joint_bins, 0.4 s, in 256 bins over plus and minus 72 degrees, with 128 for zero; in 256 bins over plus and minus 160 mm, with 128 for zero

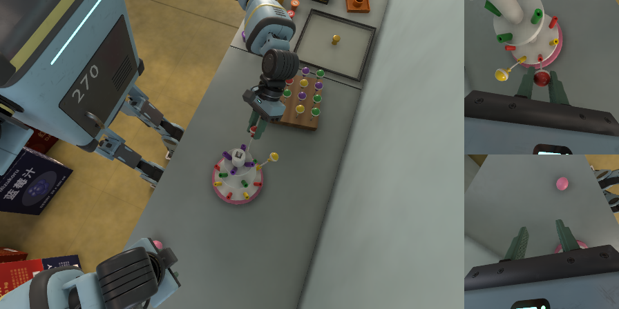R joints 104 68 -94 115 89 -88 -13, 411 -345 1009, 0 -1 -100, -87 49 0, 50. L joints 77 36 -75 93 93 -63 96, 476 69 924, -5 -58 -81, -75 56 -35, 25. Torso joints 491. Base. Camera 532 -232 1609, -13 29 -95, 93 37 -1

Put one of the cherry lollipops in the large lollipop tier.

128 128 128 128 128 128 128 116 125 124 127 123 128 130 125 45 128 128 128 128
